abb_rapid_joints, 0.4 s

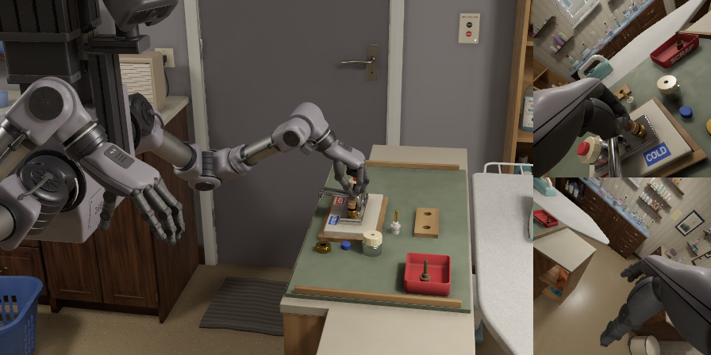R joints 50 96 120 -79 98 -150, 305 -370 416, 0 0 -100, 100 0 0, 96, tips 15 -12 123, 26 105 124, 5 106 125, -16 106 122, -40 102 103. L joints 16 44 113 39 -82 16, 533 443 117, 8 1 -100, -100 1 -8, 0, tips 15 -47 121, 21 -53 125, 5 -58 127, -12 -43 56, -28 -40 51. Torso joints 674. Base. Camera 728 -1313 927, -21 89 -40, 98 21 -4
T_ROB_R: MoveAbsJ [49.9,95.7,119.8,-78.6,98.4,-150.1], vmax, fine, tool0;
T_ROB_R: g_MoveTo 96.0;
T_ROB_R: Set_thumb [15.0,-12.0,123.1];
T_ROB_R: Set_index [25.9,105.4,124.4];
T_ROB_R: Set_middle [5.0,106.3,125.3];
T_ROB_R: Set_ring [-16.1,106.2,121.7];
T_ROB_R: Set_little [-39.7,102.0,103.2];
T_ROB_L: MoveAbsJ [15.5,44.4,113.5,39.5,-81.7,15.7], vmax, fine, tool0;
T_ROB_L: g_MoveTo 0.0;
T_ROB_L: Set_thumb [15.1,-46.8,120.9];
T_ROB_L: Set_index [20.9,-52.6,124.8];
T_ROB_L: Set_middle [5.0,-58.1,126.7];
T_ROB_L: Set_ring [-11.8,-43.1,55.7];
T_ROB_L: Set_little [-27.7,-39.8,51.0];
Set_torso [674.1];
Set_base [0.0,0.0,0.0];

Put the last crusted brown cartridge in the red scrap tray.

T_ROB_R: MoveAbsJ [49.8,95.8,119.7,-78.5,98.3,-150.1], vmax, fine, tool0;
T_ROB_L: MoveAbsJ [16.7,45.2,114.1,40.5,-83.2,16.4], vmax, fine, tool0;
T_ROB_L: Set_thumb [20.3,-76.1,103.0];
T_ROB_L: Set_index [18.9,-33.6,115.4];
T_ROB_L: Set_middle [5.0,-35.1,112.7];
T_ROB_L: Set_ring [-11.6,-42.3,56.3];
T_ROB_L: Set_little [-27.5,-39.9,50.9];
Set_base [0.0,-0.2,0.0];
